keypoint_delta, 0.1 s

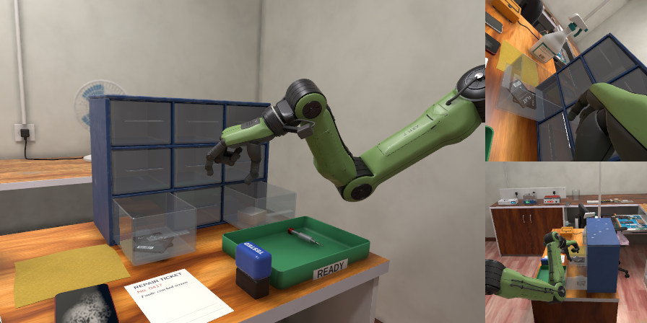R -23 140 685, -23 93 28, -97 -22 -9, 45, tips 14 6 121, 15 88 122, 6 44 74, -10 40 66. Camera 280, 1 16 99, 100 -4 0

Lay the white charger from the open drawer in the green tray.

R531514522520494518509498523t500500500m500500500r500500500
